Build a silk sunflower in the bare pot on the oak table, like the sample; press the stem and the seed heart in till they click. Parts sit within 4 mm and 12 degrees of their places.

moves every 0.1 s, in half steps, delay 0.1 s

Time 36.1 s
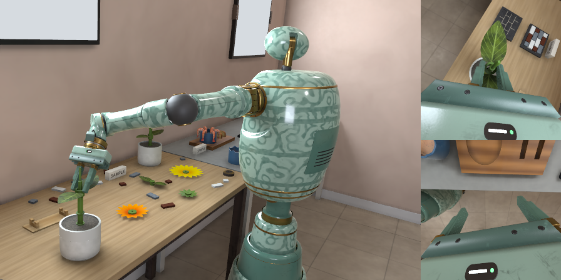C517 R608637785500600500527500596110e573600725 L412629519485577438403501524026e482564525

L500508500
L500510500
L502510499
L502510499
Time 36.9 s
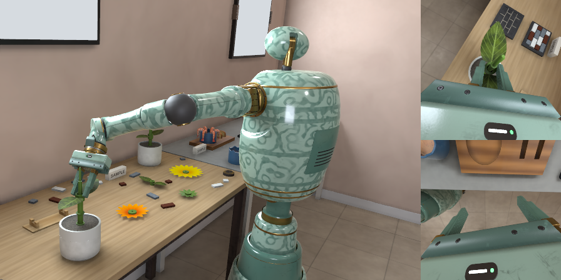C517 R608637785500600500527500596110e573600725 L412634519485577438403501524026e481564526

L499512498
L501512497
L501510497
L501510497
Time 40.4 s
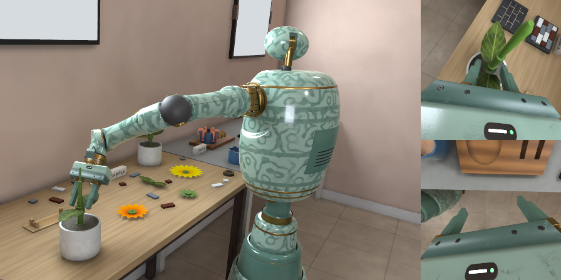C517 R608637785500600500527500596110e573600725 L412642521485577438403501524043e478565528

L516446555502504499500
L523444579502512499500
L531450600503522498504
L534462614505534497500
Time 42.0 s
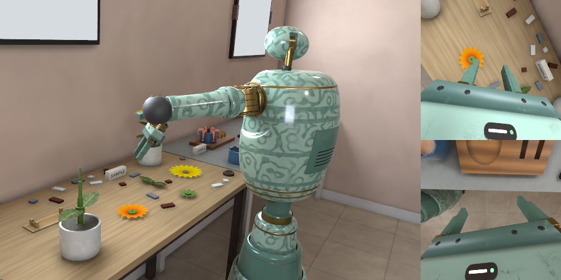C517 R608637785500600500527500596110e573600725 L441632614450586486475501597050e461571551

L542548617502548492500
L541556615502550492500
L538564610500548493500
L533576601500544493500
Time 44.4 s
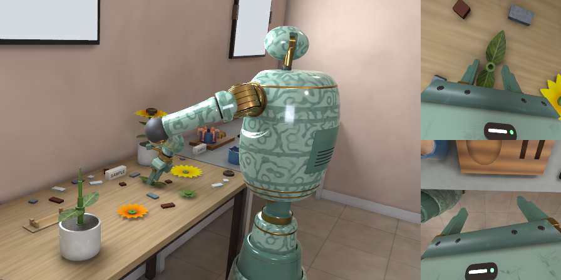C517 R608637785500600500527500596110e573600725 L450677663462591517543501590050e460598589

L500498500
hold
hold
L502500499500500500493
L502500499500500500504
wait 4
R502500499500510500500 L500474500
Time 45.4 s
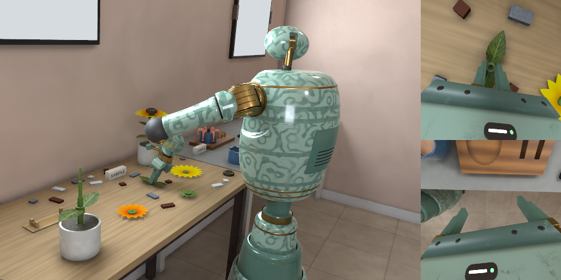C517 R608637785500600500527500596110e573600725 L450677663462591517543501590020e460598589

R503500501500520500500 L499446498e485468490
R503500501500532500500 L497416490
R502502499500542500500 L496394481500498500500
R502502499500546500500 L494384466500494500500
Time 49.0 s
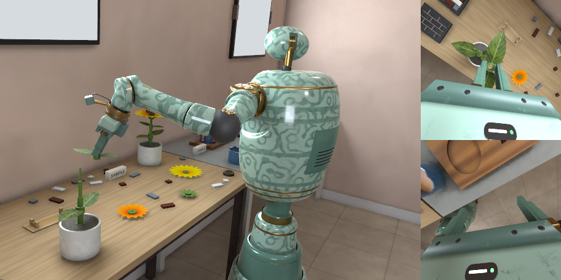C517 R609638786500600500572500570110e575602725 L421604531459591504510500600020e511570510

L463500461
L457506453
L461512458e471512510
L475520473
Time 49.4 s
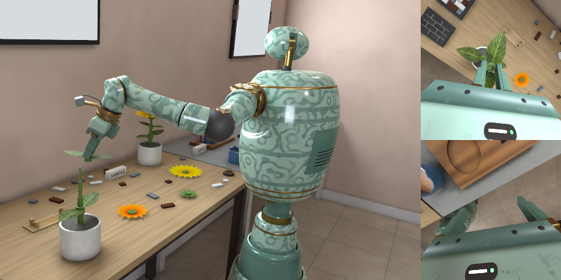C517 R609638785500600500572500570110e575602725 L415605525459591505510500599020e507570512

L489528490
L498540497
L502548499
L502540499
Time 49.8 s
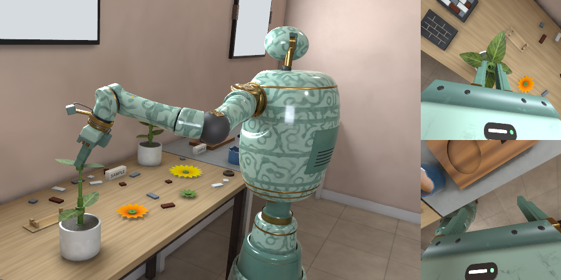C517 R609638786500600500572500570110e575602725 L411611522459591504510500599020e505572513

L502524499
hold
hold
hold
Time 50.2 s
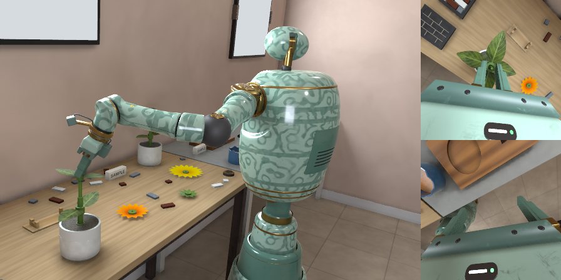C517 R609638786500600500572500570110e575602725 L411617521459591504510500599020e506574512

L500502500
L500506500
L500510500
L502510499
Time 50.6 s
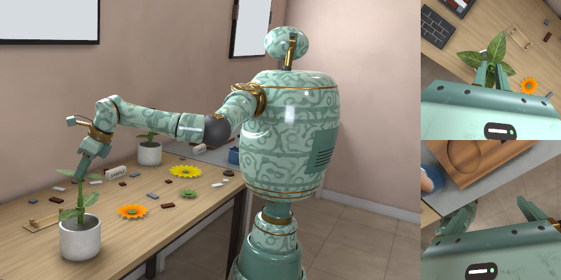C517 R609638786500600500572500570110e575602725 L411618521459591504510500599020e505574512

L502510499
L502512499
L500500500
hold
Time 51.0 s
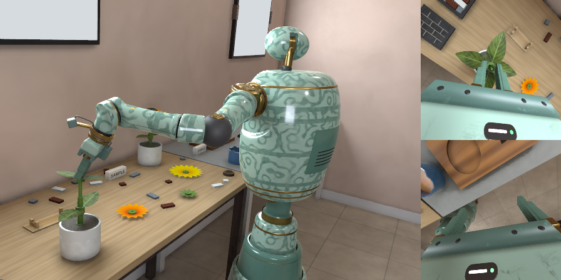C517 R609638786500600500572500570110e575602725 L411619522458591504510500600020e506574512

hold
L502498499
hold
hold
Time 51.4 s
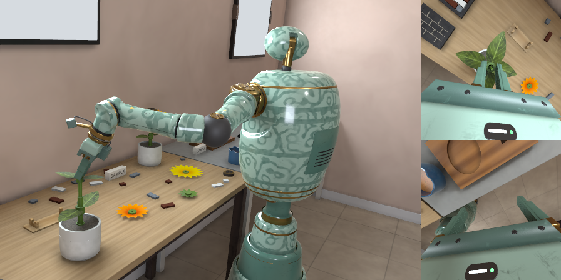C517 R609638786500600500572500570110e575602725 L411619522459591504510500599020e505574512

L500500500
L500502500
L502504499
L502504499
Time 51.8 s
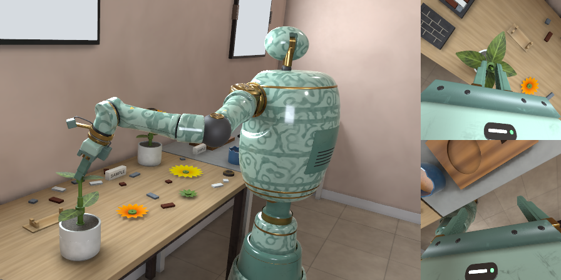C517 R609638786500600500572500570110e575602725 L411619522459591504510500600020e506574512

L500506500
L500506500
L500506500
L500506500
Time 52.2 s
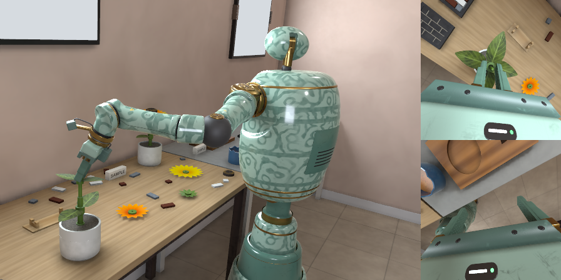C517 R609638786500600500572500570110e575602725 L411621521459591504510500600020e506574512

L500506500
L500504500
L500504500
L500506500
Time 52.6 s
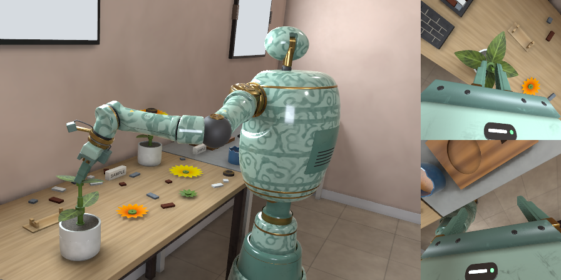C517 R609638786500600500572500570110e575602725 L411622521459591504510500600020e506574512

L500506500
L500506500
L500506500
L500506500
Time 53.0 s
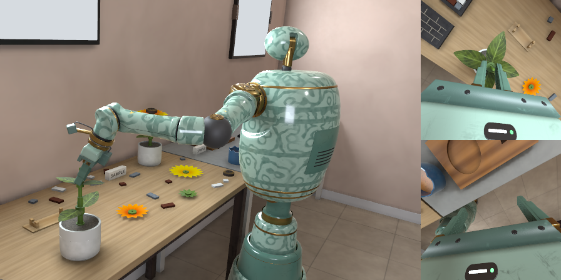C517 R609638786500600500572500570110e575602725 L412623521459591504510500600020e506575512

L500504500
L500504500
L500506500
L500506500
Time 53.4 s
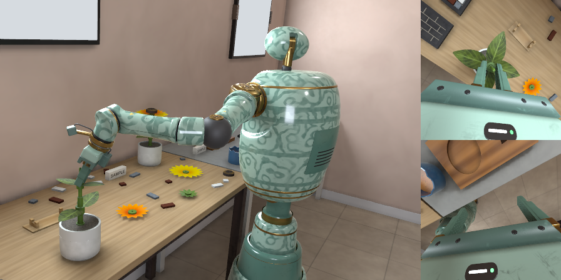C517 R609638786500600500572500570110e575602725 L412625521459591504510500600020e506575512

L500506500
L500506500
L500504500
L500504500
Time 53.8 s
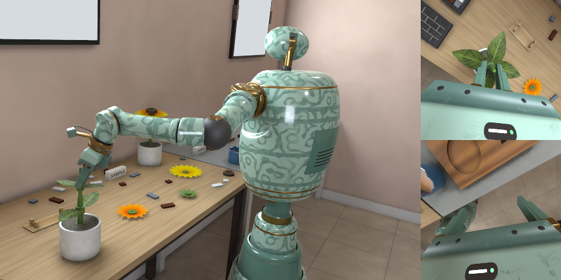C517 R609638786500600500572500570110e575602725 L412626522459591504510500600020e506575512

L500506500
L500506500
L500504500
L500504500
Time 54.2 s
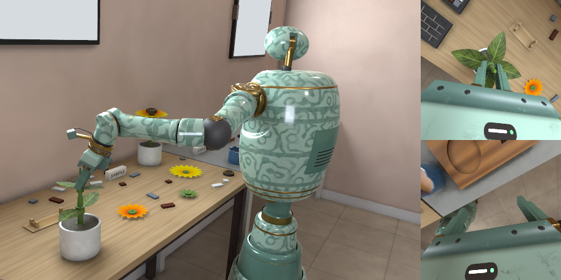C517 R609638786500600500572500570110e575602725 L412627521459591504510500600020e506575512

L500506500
L500506500
L500506500
L500506500
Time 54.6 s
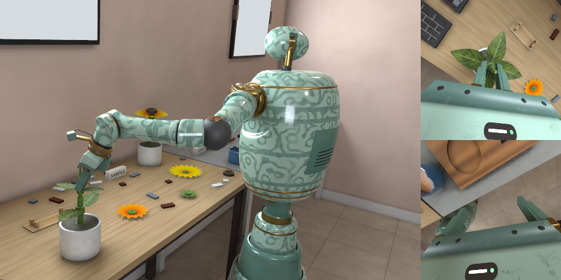C517 R609638786500600500572500570110e575602725 L412628521459591504510500600020e506576513

L500504500
L500504500
L500506500
L500506500
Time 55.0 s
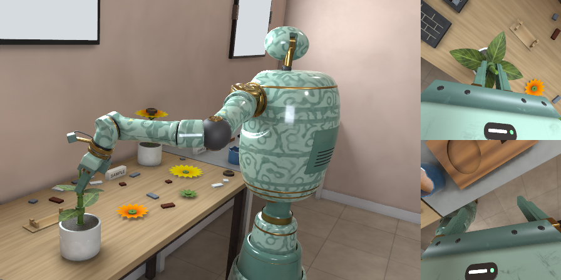C517 R609638786500600500572500570110e575602725 L412630521459591504510500600020e506576513

L500506500
L500506500
L500504500
L500504500
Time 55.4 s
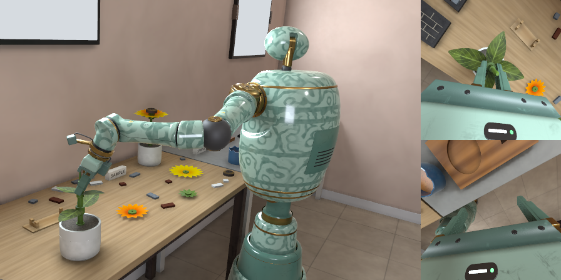C517 R609638786500600500572500570110e575602725 L412631521459591504510500600020e506576513

L500506500
L500506500
hold
hold
L500508500
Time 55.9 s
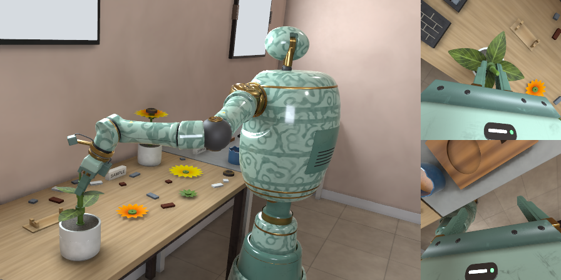C517 R609638786500600500572500570110e575602725 L412631522458591504510500600020e506576513

hold
L498506501
L500506500
hold
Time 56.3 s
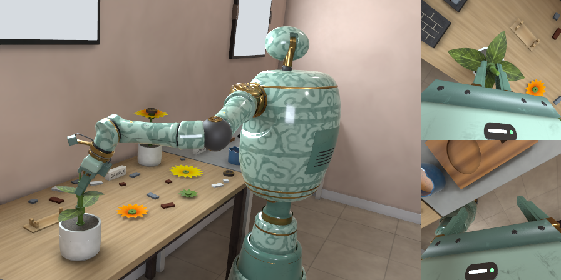C517 R609638786500600500572500570110e575603725 L412631522458591504510500600020e506576513

L502506499
L501506497
L500506496
L498506497
hold
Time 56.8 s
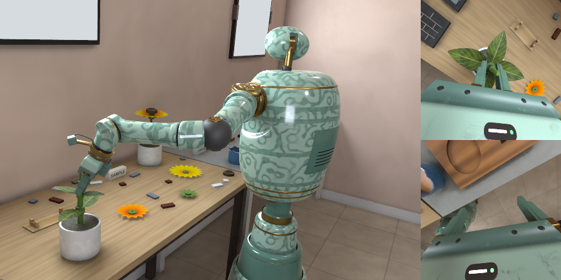C517 R609638786500600500572500570110e575602725 L412631522458591505510499599020e506576513

L497508499
hold
L497506499
L497506502
hold
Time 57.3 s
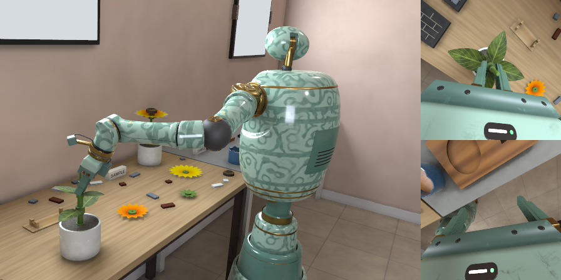C517 R609638786500600500572500570110e575602725 L411631521459591504510500600020e506576513

L499508503
L500506504
hold
L502506503
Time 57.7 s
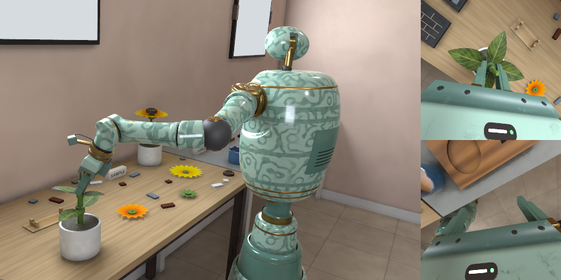C517 R609638785500600500572500570110e575602725 L412631522458591504510500600020e506576513

L504506502
hold
L504506500
hold
L503506498
L504506495
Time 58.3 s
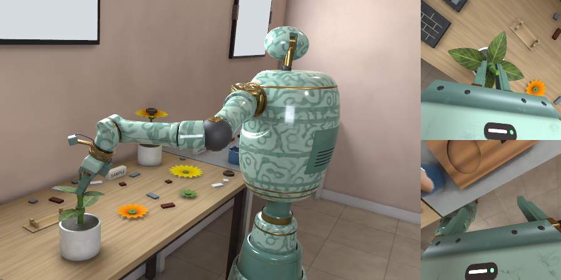C517 R609638786500600500572500570110e575602725 L412631522458591504510500600020e506576512

L501506495
hold
L500506493
L498506492
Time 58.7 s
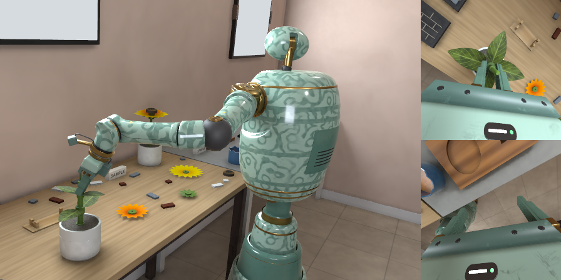C517 R609638786500600500572500570110e575602725 L412631522458591505510500599020e506576513

L498506492
L496508493
L494508494
L494508494
